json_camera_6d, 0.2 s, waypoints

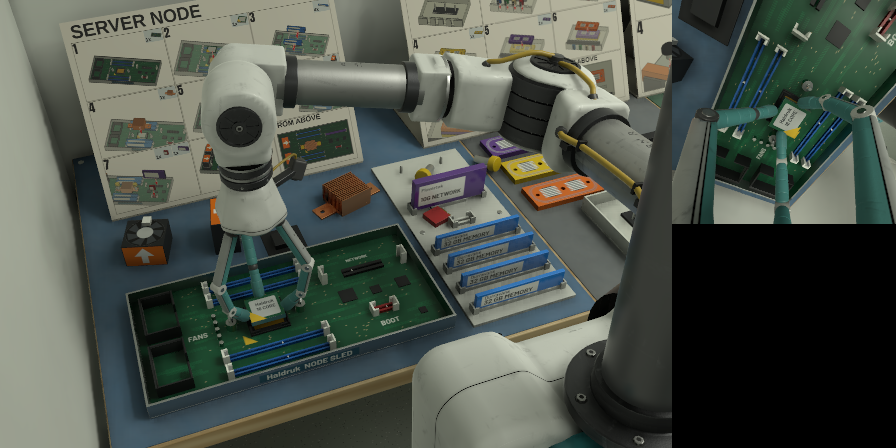R -97 102 943, 2 77 64, 34 60 -73, 36, tips 0 -16 197, 27 11 199, -26 11 199. Camera 1575, -2 -75 -66
{"arm": {"position": [-0.097, 0.102, 0.943], "rotation": [0.941, -0.231, 0.246, 0.337, 0.599, -0.726], "gripper": 0.036, "thumb": [0.000, -0.016, 0.197], "index": [0.027, 0.011, 0.199], "middle": [-0.026, 0.011, 0.199]}}

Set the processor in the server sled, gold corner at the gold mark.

{"arm": {"position": [-0.097, 0.102, 0.944], "rotation": [0.941, -0.231, 0.246, 0.337, 0.599, -0.726], "gripper": 0.022, "thumb": [0.000, -0.013, 0.196], "index": [0.009, 0.007, 0.195], "middle": [-0.007, 0.007, 0.194]}}
